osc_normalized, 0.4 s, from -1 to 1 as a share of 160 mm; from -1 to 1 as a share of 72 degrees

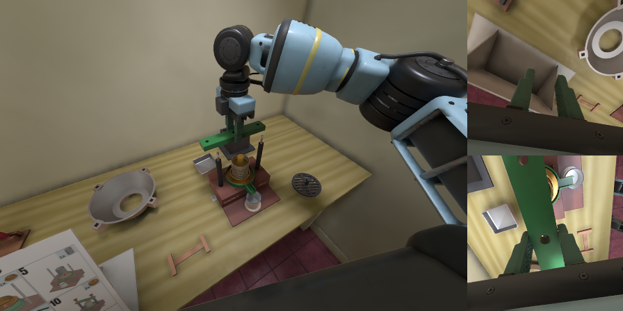R 543 -94 295, -2 2 -100, -95 -31 1, 34. L 389 460 311, 0 0 -100, 59 -81 0, 30. Base. Head -12 45. Camera 186 -17 571, 69 -15 -71, -21 -98 0

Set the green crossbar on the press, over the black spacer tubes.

[0.203, -0.105, -0.141, -0.005, 0.000, -0.011, 0.53, 0.000, 0.000, 0.000, 0.000, 0.000, 0.000, 0.46, 0.000, 0.000, 0.000, 0.000, 0.000]
